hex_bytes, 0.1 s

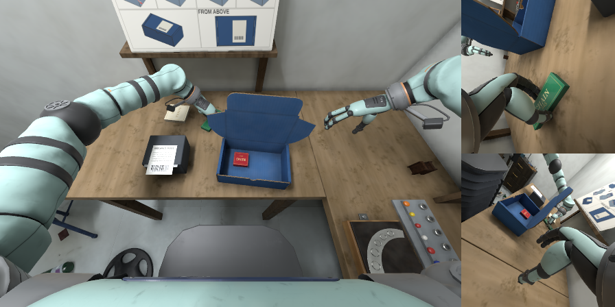R 326 378 302, -8 100 1, -98 -8 18, 70, tips 13 -2 105, 18 80 105, 3 81 105. L -71 501 448, 17 94 30, -86 0 51, 34, tips 13 -15 104, 17 -61 105, 3 -62 105. Base. Head 0 52. Camera 516, 0 87 50, 100 0 0

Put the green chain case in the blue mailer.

80080080080080080023E8008008008008008008008008008018007B3800800800C1C800800800800800800800800800800800800800800
